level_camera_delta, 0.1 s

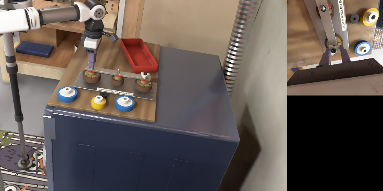R -113 661 1086, 1 100 0, -8 0 -100, 30. Base. Camera 773, 9 59 80, 99 -15 0

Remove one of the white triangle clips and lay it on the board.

R502481510500500500470 B500500500
